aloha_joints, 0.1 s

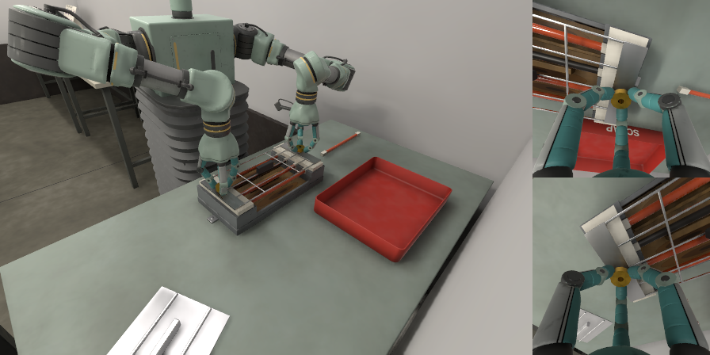R joints 108 31 -117 111 -105 81 -166, 459 -140 98, 0 -1 -100, 79 61 0, 23, tips 0 -19 146, 15 10 146, -18 10 146. L joints 72 39 -68 119 -148 135 167, 428 170 98, 0 0 -100, -77 63 0, 23, tips 0 19 146, 17 -10 146, -17 -9 147. Torso joints 342. Base. Camera 963 -407 525, -63 52 -58, 62 79 3
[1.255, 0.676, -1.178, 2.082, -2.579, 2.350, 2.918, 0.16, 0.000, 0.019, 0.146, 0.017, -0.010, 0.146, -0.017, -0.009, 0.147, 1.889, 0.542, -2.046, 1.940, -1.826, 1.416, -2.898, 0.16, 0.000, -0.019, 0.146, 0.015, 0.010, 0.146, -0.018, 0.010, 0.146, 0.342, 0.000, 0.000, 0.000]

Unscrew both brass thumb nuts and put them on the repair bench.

[1.249, 0.671, -1.170, 2.082, -2.592, 2.363, 2.968, 0.18, 0.000, 0.021, 0.146, 0.019, -0.011, 0.146, -0.019, -0.010, 0.147, 1.893, 0.540, -2.050, 1.941, -1.822, 1.415, -2.958, 0.18, 0.000, -0.021, 0.146, 0.017, 0.011, 0.146, -0.019, 0.011, 0.146, 0.342, 0.000, 0.000, 0.000]
